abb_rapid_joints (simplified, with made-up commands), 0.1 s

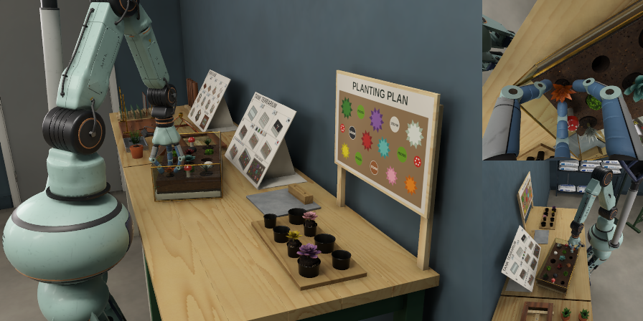R joints -43 21 132 -7 24 34, 261 247 101, 0 0 -100, 97 26 0, 38, tips 0 -28 146, 23 13 145, -24 13 146. Torso joints 317. Base. Camera 60 -1293 626, 27 91 -32, 95 -30 -4
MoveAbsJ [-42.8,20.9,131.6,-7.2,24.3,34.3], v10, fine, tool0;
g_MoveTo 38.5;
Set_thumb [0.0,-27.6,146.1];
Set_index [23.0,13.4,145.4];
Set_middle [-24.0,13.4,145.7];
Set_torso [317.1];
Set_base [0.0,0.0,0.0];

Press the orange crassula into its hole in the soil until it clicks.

MoveAbsJ [-42.9,20.3,131.7,-7.3,24.7,34.4], v30, fine, tool0;
g_MoveTo 23.5;
Set_thumb [0.0,-12.1,140.6];
Set_index [4.9,3.2,137.5];
Set_middle [-5.4,3.0,138.0];
Set_base [-0.1,0.0,0.0];
